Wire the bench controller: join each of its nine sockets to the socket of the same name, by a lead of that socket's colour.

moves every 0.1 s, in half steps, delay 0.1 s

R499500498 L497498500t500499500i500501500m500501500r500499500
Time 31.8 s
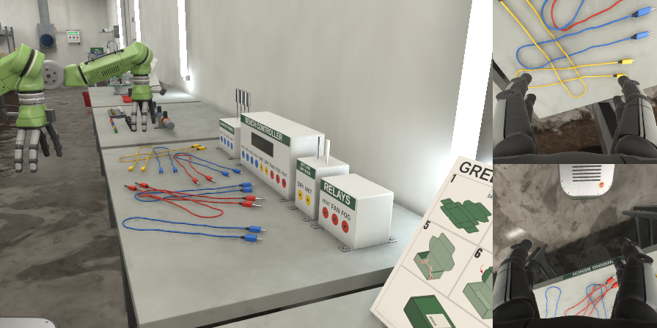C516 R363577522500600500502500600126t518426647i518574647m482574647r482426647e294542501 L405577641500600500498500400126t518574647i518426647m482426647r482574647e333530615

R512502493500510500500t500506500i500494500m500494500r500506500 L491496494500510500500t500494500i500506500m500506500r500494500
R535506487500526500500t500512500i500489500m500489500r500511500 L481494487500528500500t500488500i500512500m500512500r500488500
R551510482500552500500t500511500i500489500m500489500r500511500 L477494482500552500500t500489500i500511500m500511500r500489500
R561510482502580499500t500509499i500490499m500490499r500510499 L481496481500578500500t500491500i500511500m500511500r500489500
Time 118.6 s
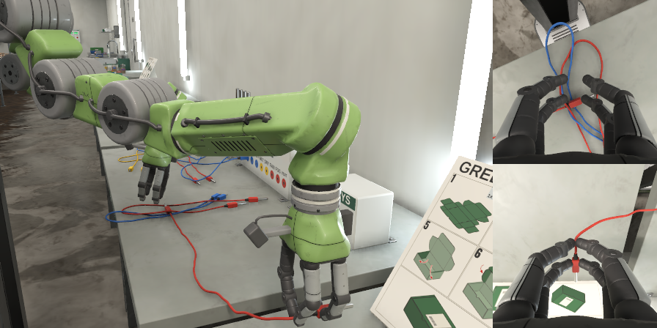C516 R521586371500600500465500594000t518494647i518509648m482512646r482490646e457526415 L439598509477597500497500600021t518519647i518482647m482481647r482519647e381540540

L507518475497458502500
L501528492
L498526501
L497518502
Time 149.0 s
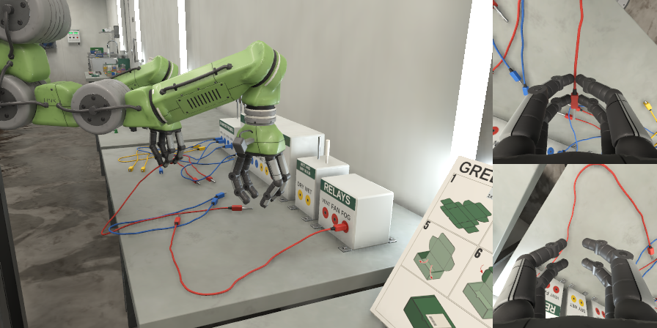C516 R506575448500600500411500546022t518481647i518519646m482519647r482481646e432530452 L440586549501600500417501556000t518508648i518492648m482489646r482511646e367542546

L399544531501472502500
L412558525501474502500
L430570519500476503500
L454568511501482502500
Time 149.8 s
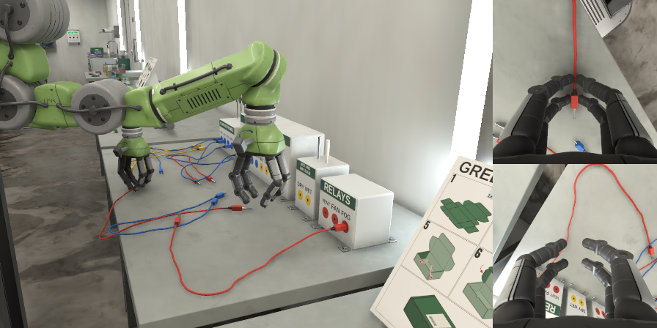C516 R507575448500600500411500546022t518481647i518519646m482519647r482481646e432530452 L416607557500600500406500533000t518508648i518492648m482489646r482511646e340548541

hold
Le507544502
L500500500
hold
hold
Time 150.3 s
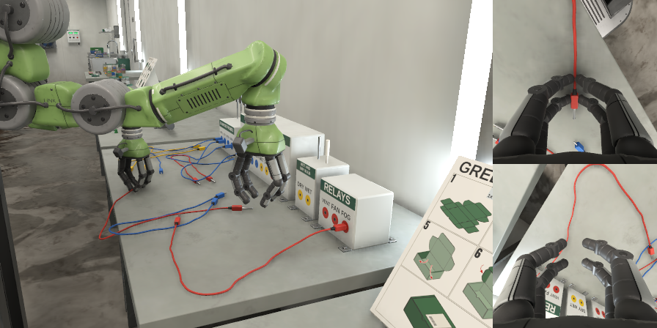C516 R506575448500600500411500546022t518481647i518519646m482519647r482481646e432530452 L416607557500600500406500533000t518508648i518492648m482489646r482511646e340548541

hold
L497498500t500476487i500533480m500529484
L497496500t500484491i500524486m500521489r500479489
Re500498500 Lt500499497i500505495m500505497r500495497e500510500
Lt500510499i500491498m500494500r500506500
L497496500t500511499i500489499m500492500r500508500
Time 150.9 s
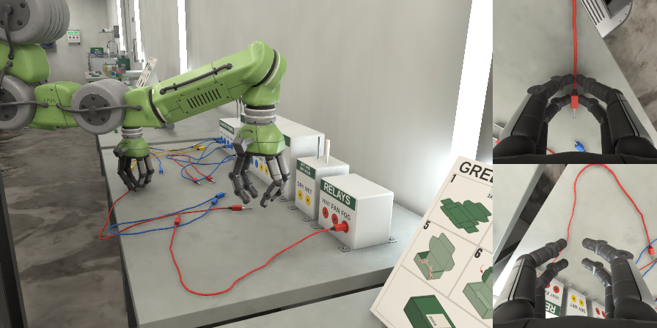C516 R507575448500600500411500546022t518481647i518519646m482519647r482481646e432530452 L416607557500600500406500533001t518508647i518491647m482488646r482512646e340549541

L497490500t500511501i500488501m500492501r500508501
Re500498500 L500468500500502500500t500504501i500494501m500496501r500504501e507500502
L509444496500506500500i500499500m500499500r500501500
L539432486500510500500t500499500m500501500r500499500
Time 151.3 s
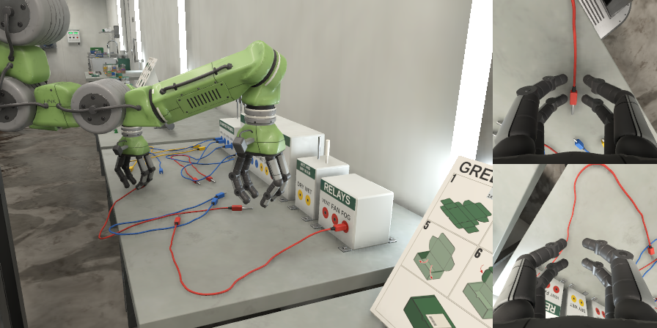C516 R507575448500600500411500546022t518481647i518519646m482519647r482481646e432530452 L416604557500600500406500533024t518520647i518480647m482480647r482520647e341549541

L572440477498514501500
L598462468500518500500
L610484464500518500500
L613496462500518500500
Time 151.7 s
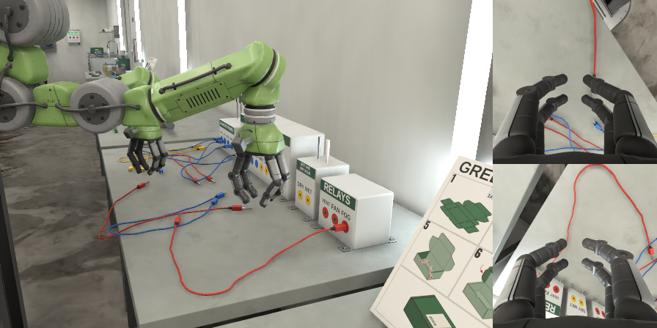C516 R506575448500600500411500546022t518481647i518519646m482519647r482481646e432530452 L430593552500600500409500542022t518519647i518481647m482481647r482519647e355546545

L613500462499518498500
L612502460499518498500
L609504463499518498500
L603514465500516497500
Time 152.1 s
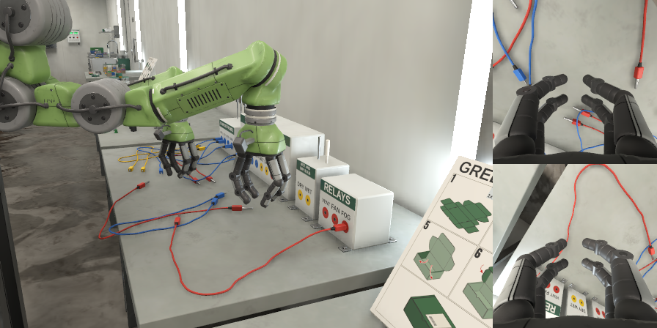C516 R507575448500600500411500546022t518481647i518519646m482519647r482481646e432530452 L454593544499600500416499554022t518519647i518481647m482481647r482519647e379546546

L592522470499514496500
L571524478499510496500
L548522485498506497500
L524514492
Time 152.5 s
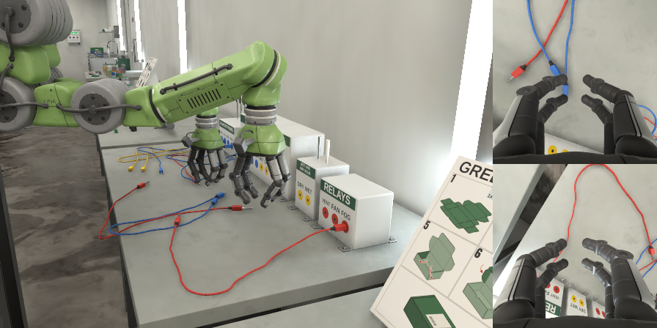C516 R507575448500600500411500546022t518481647i518519646m482519647r482481646e432530452 L474596537499600500422499562022t518519647i518481647m482481647r482519647e398545544

L507506500
L497502502500500497500
L497500502
hold
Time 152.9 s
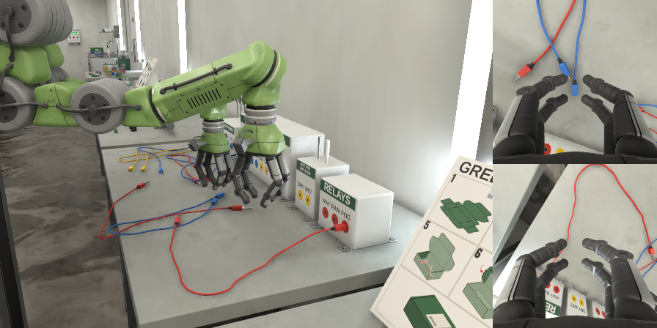C516 R507575448500600500411500546022t518481647i518519646m482519647r482481646e431530452 L477598536500600500422500563022t518519647i518481647m482481647r482519647e401545543

hold
L498500501
L497502502500506500500
L494520505500534500500
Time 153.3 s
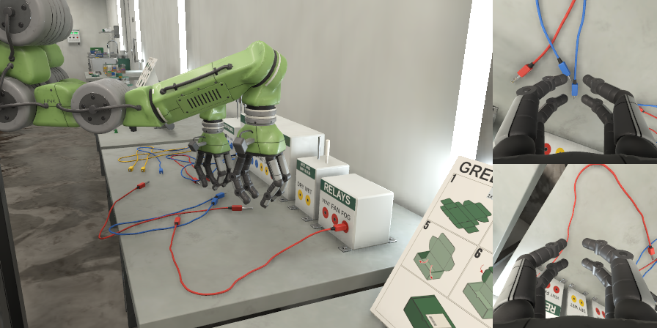C516 R507575448500600500411500546022t518481647i518519646m482519647r482481646e432530452 L477598536500600500423500563022t518519647i518481647m482481647r482519647e401545543

L493538508500560500500
L495544506500548500500
L498538504
L498524501
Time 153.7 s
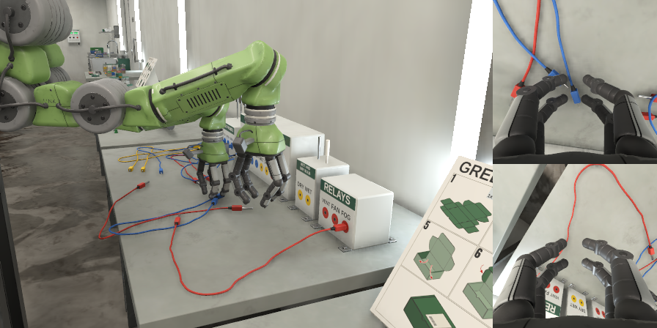C516 R507575448500600500411500546022t518481647i518519646m482519647r482481646e432530452 L477606537500600500446500584022t518519647i518481646m482481647r482519647e400549543

hold
hold
L496500501
hold
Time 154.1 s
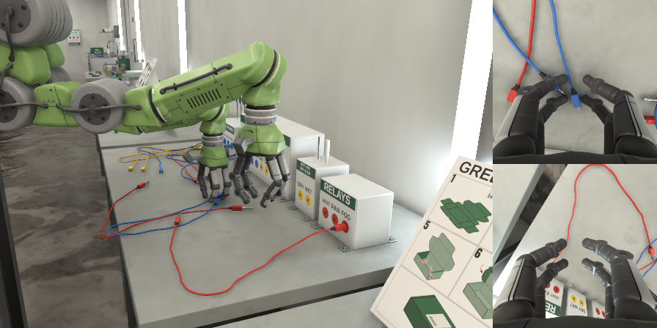C516 R507575448500600500411500546022t518481647i518519646m482519647r482481646e432530452 L477608537500600500445500584022t518519647i518481646m482481647r482519647e400550543

hold
Lt500497500i500502500m500503500r500497500
L496498501t500494500i500504500m500505500r500495500
Li500504500m500505500r500495500
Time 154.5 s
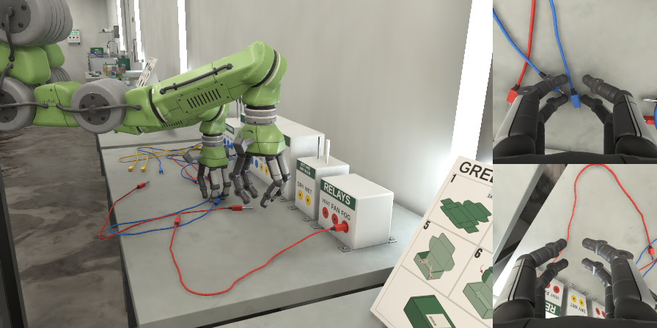C516 R507575448500600500411500546022t518481647i518519646m482519647r482481646e432530452 L477608537500600500445500584019t518517647i518482646m482482647r482518647e400550543

Lt500494500i500504500m500505500r500495500
Lt500494500i500504500m500505500r500495500
Lt500494500i500504500m500502500r500497500
Lt500494499i500505500m500500499r500500499
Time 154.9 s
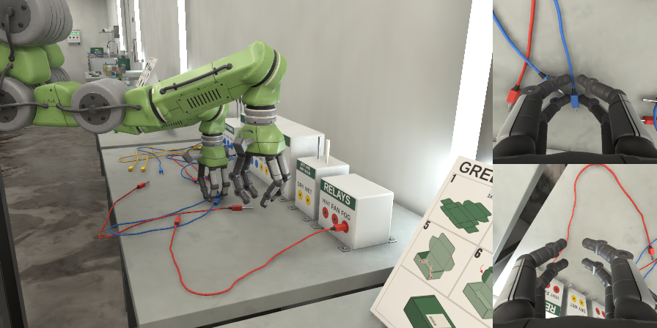C516 R507575448500600500411500546022t518481647i518519646m482519647r482481646e432530452 L476608537500600500445500584007t518509647i518487646m482487647r482513647e399550544

Lt500494500i500505500m500500499r500500499
Lt500495500i500505500
Lt500495500i500506500
Lt500495499i500507499
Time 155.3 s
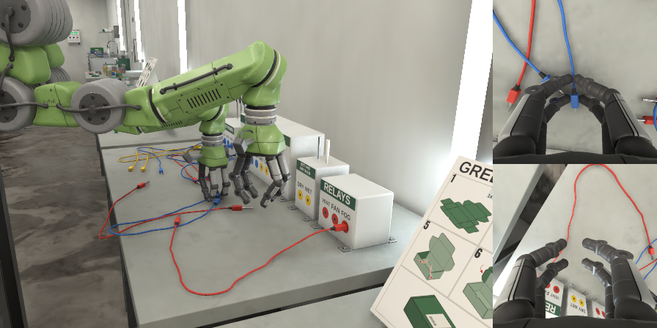C516 R507575448500600500411500546022t518481647i518519646m482519647r482481646e432530452 L476608537500600500445500584000t518505648i518489648m482486647r482514647e399550544

Lt500494497i500508497m500506498r500494498
L497498502t500485492i500519490m500517493r500482493
L497492502t500478488i500529483m500527487r500473487
L500468507t500476486i500532480m500529484r500471484
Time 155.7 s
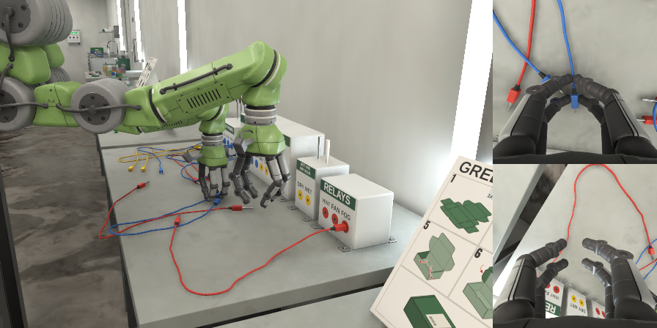C516 R507575448500600500411500546022t518481647i518519646m482519647r482481646e432530452 L476608537500600500445500584000t518504648i518490648m482488646r482512646e399550544

L504444519
L508432551500506500500t500479487i500530482m500528485
L512436581500512500500
L517458604500516500500
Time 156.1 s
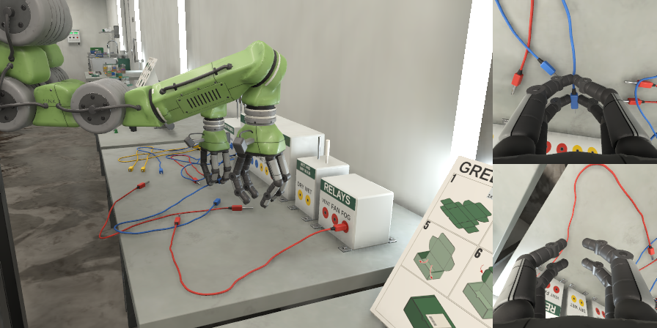C516 R507575448500600500411500546022t518481647i518519646m482519647r482481646e432530452 L478596544500600500448500585000t518502647i518492646m482488646r482511646e401546545

L519484617500518500500
L522500622500518500500
L526506617502516499500
L537514599502512499500
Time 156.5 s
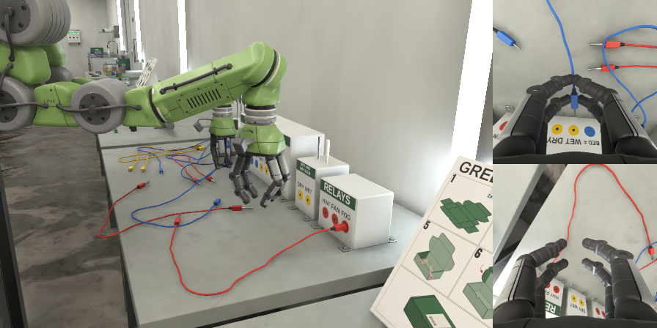C516 R507575448500600500411500546022t518481647i518519646m482519647r482481646e432530452 L483593569500600499459501591000t518502647i518492647m482488646r482511646e407543553

L547520577502510499500
L545518549
L538514525
L520508507
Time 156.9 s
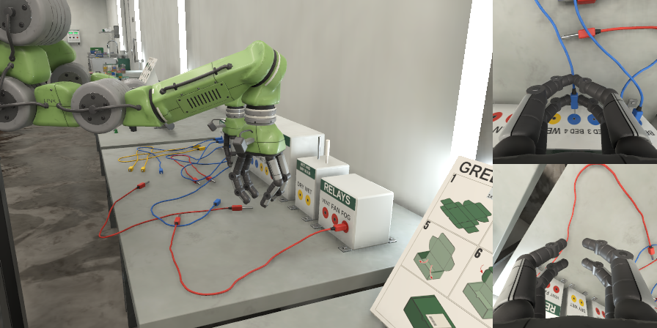C516 R507575448500600500411500546022t518481647i518519646m482519647r482481646e431530452 L492597583499600499464500593000t518502647i518492647m482488646r482511646e417540562

L506504501
L499500498
hold
hold
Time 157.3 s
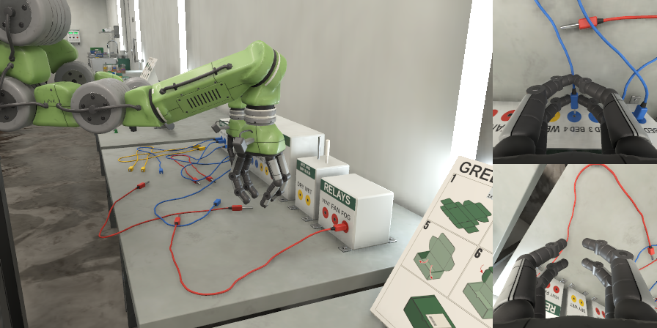C516 R506575448500600500411500546022t518481647i518519646m482519647r482481646e431530452 L494598584500600500464500593000t518502647i518492647m482488646r482511646e420539562

hold
hold
hold
L502502503500506500500
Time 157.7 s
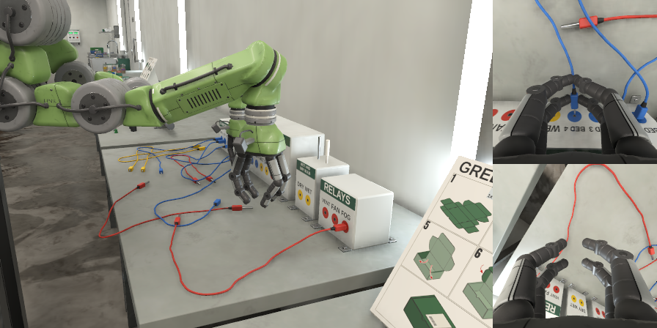C516 R507575448500600500411500546022t518481647i518519646m482519647r482481646e431530452 L494598584500600500464500593000t518502647i518492647m482488646r482511646e420539562

L508506507502510499500
L508504507502508499500
L506500505
L505498504
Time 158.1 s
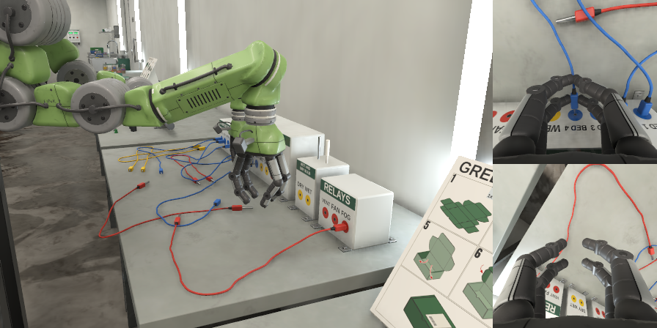C516 R507575448500600500411500546022t518481647i518519646m482519647r482481646e431530452 L496599585500600501469500595000t518502647i518492647m482488646r482511646e421539563

L505496504
L505494504
L502492503
L502492503
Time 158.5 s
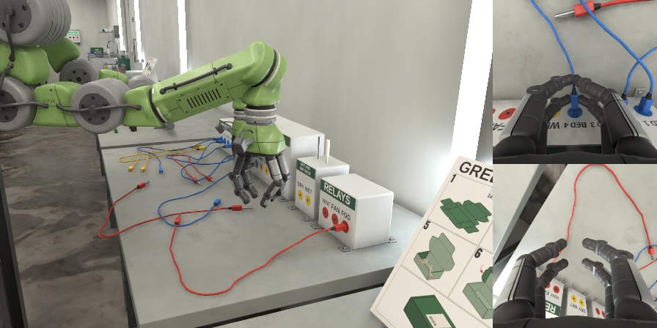C516 R507575448500600500411500546022t518481647i518519646m482519647r482481646e431530452 L497599586500600501469499595000t518502647i518492647m482488646r482511646e423538563

L501494502
hold
hold
L501496502t500471479i500541470m500540473r500461473
L504496502498500501500t500465472i500548458m500547462r500454462
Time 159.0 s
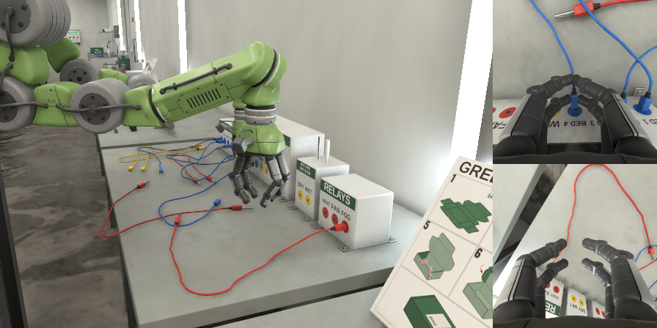C516 R507575448500600500411500546022t518481647i518519646m482519647r482481646e431530452 L497599586500600501469499595000t518502647i518492647m482488646r482511646e423537564

L508496504t500465471i500549457m500548461r500453461
L512496506t500465471
L516496508500498500500
L518496507
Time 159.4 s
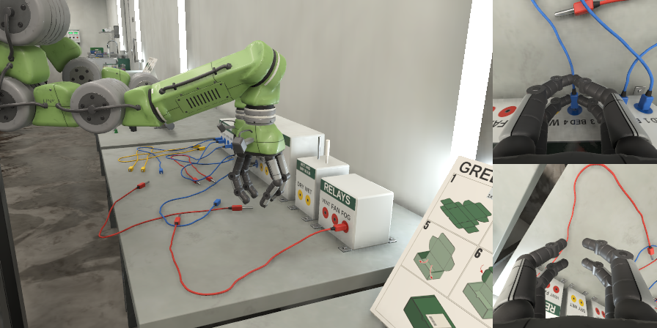C516 R506575448500600500411500546022t518481647i518519646m482519647r482481646e431530452 L498599586498600500469500595000t518501646i518492646m482489646r482510646e425536564

L518494507
L515494507500500497500
L508496504
L501496502
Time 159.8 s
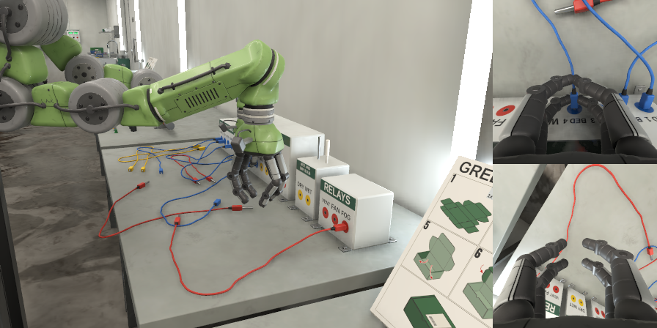C516 R506575448500600500411500546022t518481647i518519646m482519647r482481646e432530452 L499599587497600500469500595000t518501646i518492646m482489646r482510645e428533565

L501496502
hold
L501494502
hold
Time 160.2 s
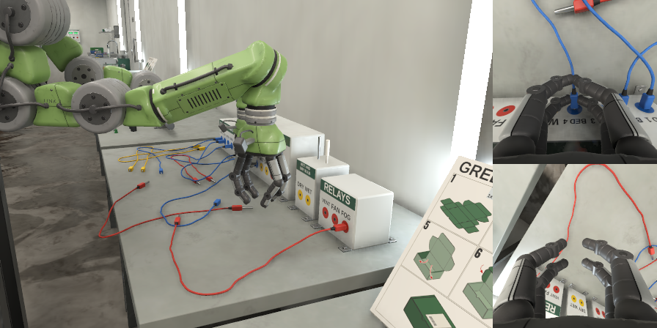C516 R507575448500600500411500546022t518481647i518519646m482519647r482481646e432530452 L499599586498600499469500595000t518501646i518492646m482489646r482510645e426535565

hold
L504496502500500497500
L505498504
L511498505502496496500
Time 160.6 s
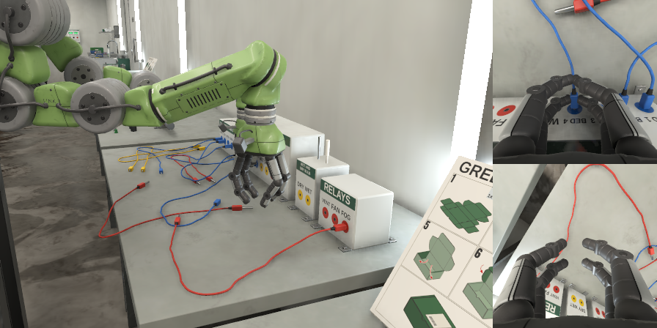C516 R506575448500600500411500546022t518481647i518519646m482519647r482481646e432530452 L499599586498600500469500595000t518501646i518492646m482489646r482510645e426535565

L515496507
L519496509500502497500
L520496510499506496500
hold
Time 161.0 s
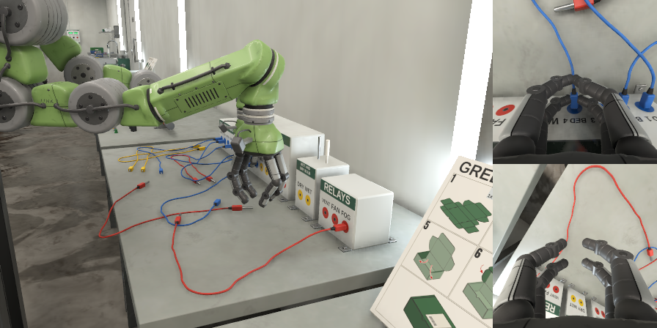C516 R506575448500600500411500546022t518481647i518519646m482519647r482481646e432530452 L500599587499600500470500595000t518501646i518492646m482489646r482510645e427534565

L512496506500498497500
L504496502
L497496500
L497498500
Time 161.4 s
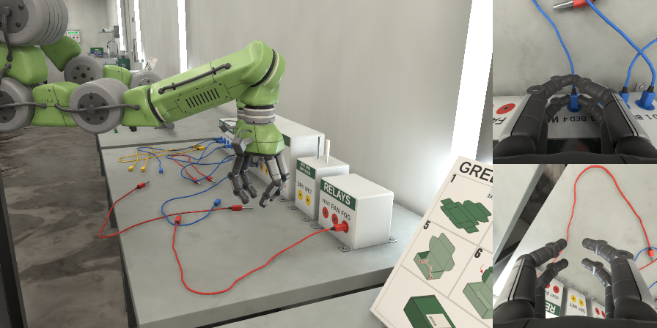C516 R506575448500600500411500546022t518481647i518519646m482519647r482481646e432530452 L500599587500600500470500595000t518501646i518492646m482488646r482510645e427534565

hold
hold
L500498500500498500500t500466472i500548458m500547462r500454463
L501498502t500477483i500537473m500536476r500465476
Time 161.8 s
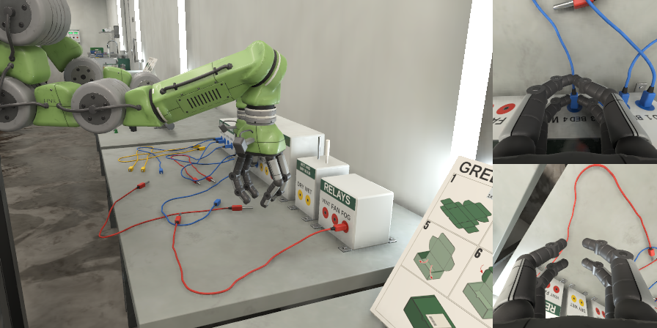C516 R507575448500600500411500546022t518481647i518519646m482519647r482481646e432530452 L500599587500600500470500595000t518501646i518492646m482488646r482510645e426535565

Lt500503496i500508493m500510494r500491494
L501496502t500522501i500485500m500488501r500513501
L500494500t500524501i500479501m500485501r500516501
L494488499i500477503m500484502r500517502
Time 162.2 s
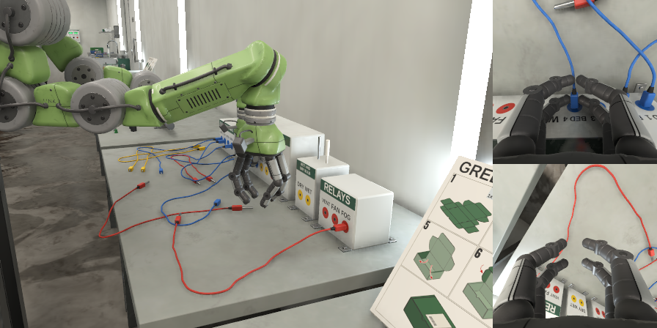C516 R507575448500600500411500546022t518481647i518519646m482519647r482481646e431530452 L500598587499600500469500595011t518515646i518488645m482484646r482516645e426535565

L476474488t500507500i500489501m500492501r500508501
L462458471500498500500t500501500i500498500m500498500r500502500
L453458435500490500500m500501500r500499500
L454466403500478500500i500502500
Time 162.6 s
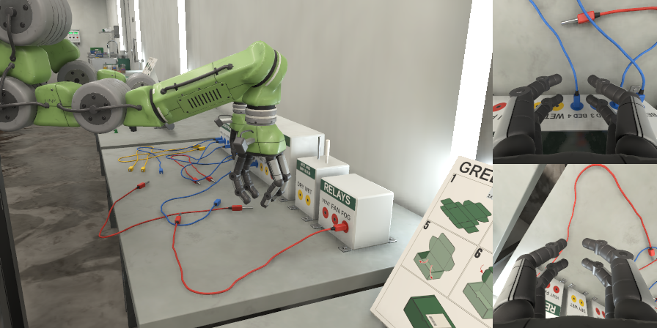C516 R507575448500600500411500546022t518481647i518519646m482519647r482481646e431530452 L495592583500600500467500595038t518527646i518472646m482473647r482527647e422536563

L462482379498464501500
L473494371498456501500
L478502368498452501500
L479502369498450501500
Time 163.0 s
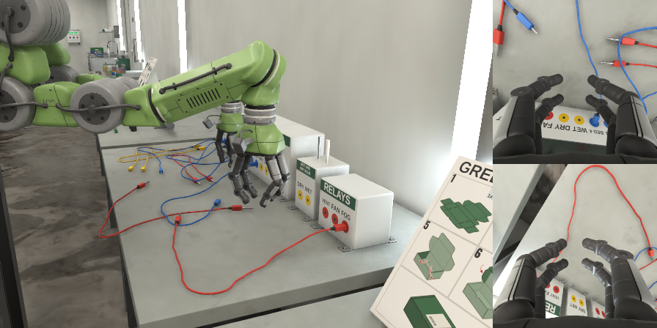C516 R506575448500600500411500546022t518481647i518519646m482519647r482481646e431530452 L488589558501600501444500583037t518527646i518474646m482474647r482526647e412538552

L477502370498450501500
L477502370498450501500
L479500372498452501500
L480500374498452501500
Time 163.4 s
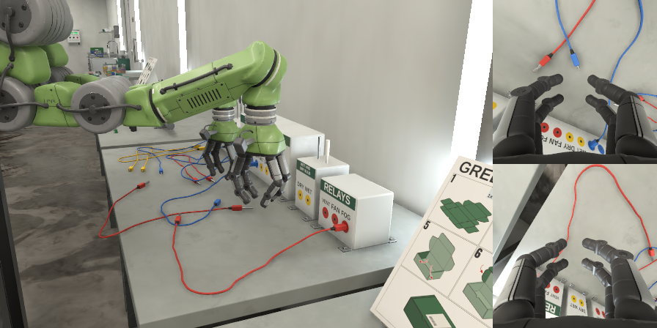C516 R507575448500600500411500546022t518481647i518519646m482519647r482481646e432530452 L484590530500600501418500557037t518526646i518474646m482474647r482526647e408536542

L479504379497452500500
L479506386497456500500
L481508405497466500500
L482508431497478500500
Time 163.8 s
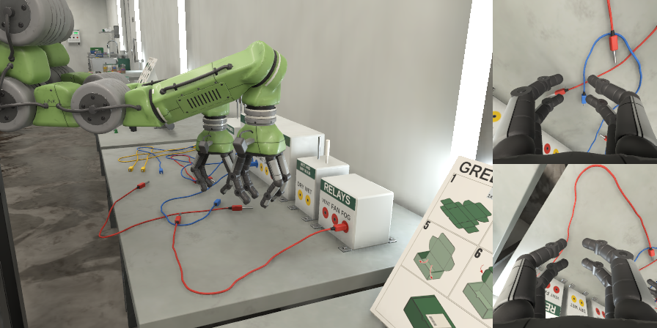C516 R507575448500600500411500546022t518481647i518519646m482519647r482481646e432530452 L480591505500600501404500527036t518526646i518474646m482474647r482526647e408533532

L489504464
L493502488500498500500
hold
hold
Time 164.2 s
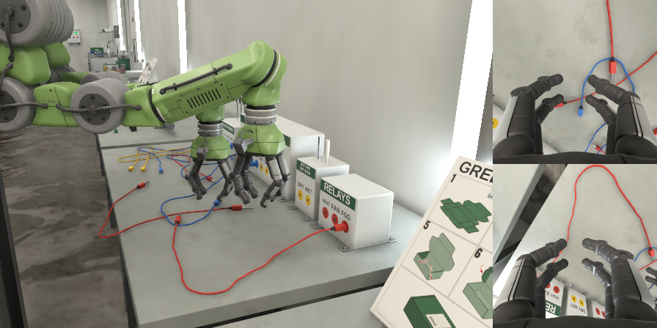C516 R507575448500600500411500546022t518481647i518519646m482519647r482481646e432530452 L479592498500600501402500521036t518526646i518474646m482474647r482526647e408532528

hold
hold
B501504500
B505515500
B511530500
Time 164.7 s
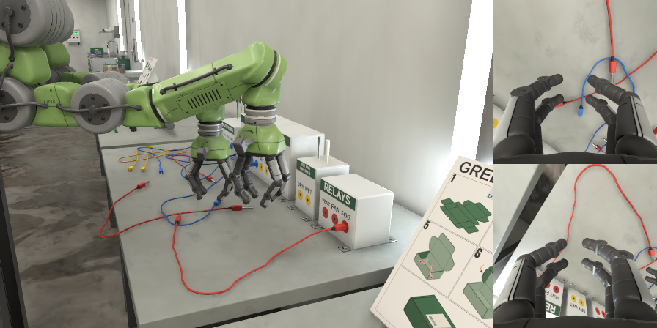C516 R507575449500600500411500546022t518481647i518519646m482519647r482481646e431530453 L479592498500600501402500521036t518526646i518474646m482474647r482526647e407532529

L497498512 B515543501
B517549501
B517548501
B514540501
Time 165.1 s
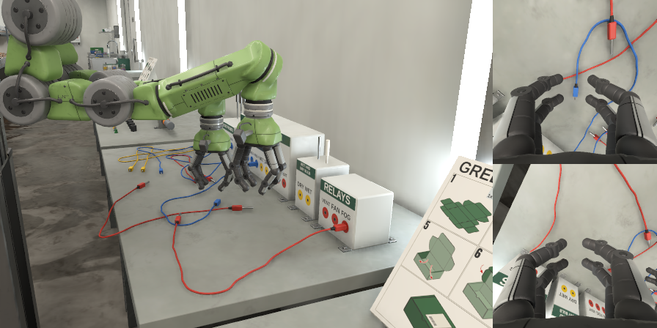C516 R506575469500600500411500546022t518481647i518519646m482519647r482481646e431530470 L478592519500600500402500521036t518526646i518474646m482474647r482526647e407532546

B509527501
hold
hold
hold
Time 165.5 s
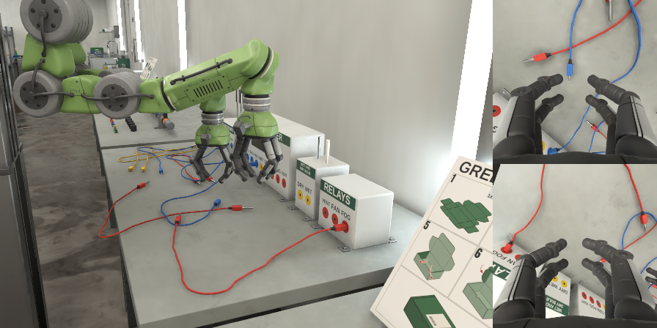C516 R506575480500600499411500546022t518481647i518519646m482519647r482481646e431530483 L477592530500600500402500520036t518526646i518474646m482474647r482526647e406532559

hold
hold
hold
hold
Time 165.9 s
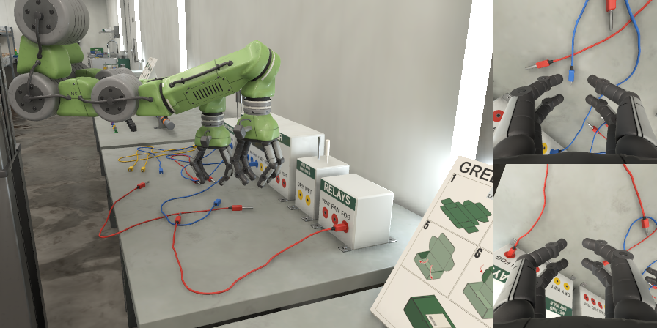C516 R506575478500600500411500546022t518481647i518519646m482519647r482481646e431530482 L478592528500600501402500521036t518526646i518474646m482474647r482526647e406532558

hold
hold
hold
hold
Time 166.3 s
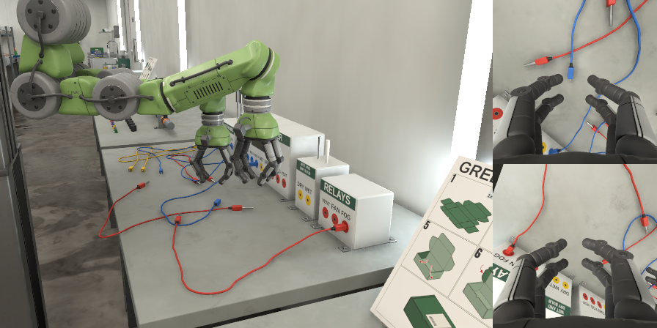C516 R506575479500600500411500546022t518481647i518519646m482519647r482481646e431530483 L478592528500600500402500520036t518526646i518474646m482474647r482526647e406532558

hold
hold
hold
hold
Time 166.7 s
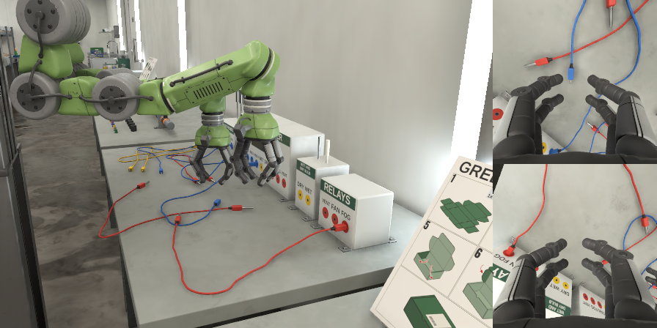C516 R506575479500600500411500546022t518481647i518519646m482519647r482481646e431530482 L478592528500600500402500521036t518526646i518474646m482474647r482526647e406532558

hold
L501520492500502500500t500497500i500502500m500504500r500497500
L505540486500504500500t500495500i500505500m500506500r500495500
L507546485499506498500t500495500r500495500
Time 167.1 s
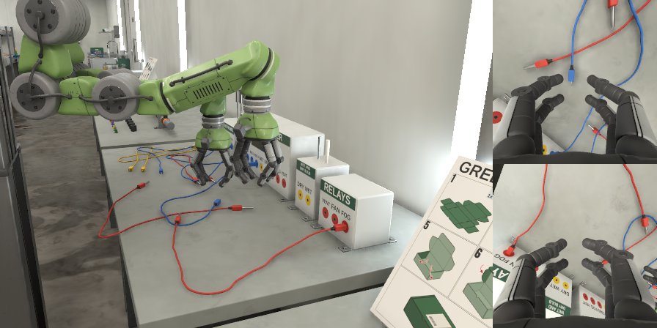C516 R506575478500600500411500546022t518481647i518519646m482519647r482481646e431530482 L478595527500600501402499521034t518525646i518475646m482476647r482525647e407533558

L505542486499506498500t500499500i500501500m500502500r500499500
L501538492t500491497i500513496m500514495r500486496
L499534498t500498500i500502500m500501500r500498500
L497528500t500493498i500510497m500510497r500490497
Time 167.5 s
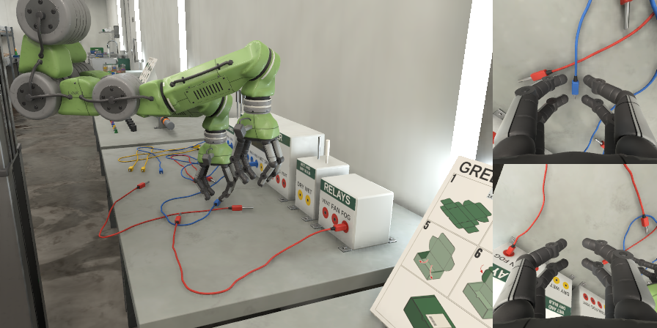C516 R506575478500600500411500546022t518481647i518519646m482519647r482481646e431530482 L480604525500600500403500525018t518517645i518483645m482485645r482516645e409536556

L496520498t500503502i500496502m500494502r500505502
L491512481t500503501
L488504467
hold
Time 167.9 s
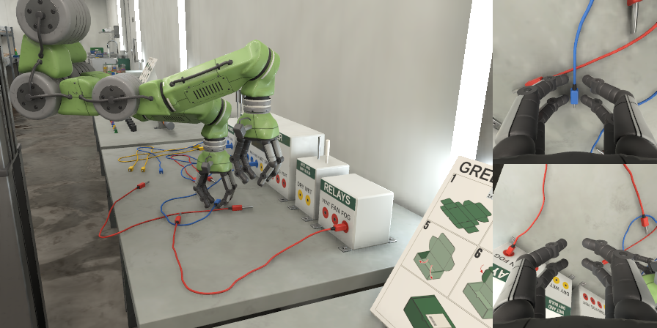C516 R506575479500600500411500546022t518481647i518519646m482519647r482481646e431530482 L479608522500600500403500524021t518519646i518482646m482481646r482519647e409538555

L497498500m500499500r500501500
L500498510
hold
L498498504
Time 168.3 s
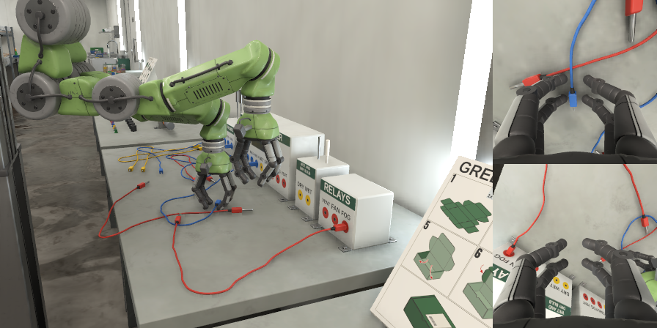C516 R506575478500600500411500546022t518481647i518519646m482519647r482481646e431530482 L479608521500600500403500524023t518520646i518481647m482480647r482520647e409537554

L498500504
hold
hold
hold
hold
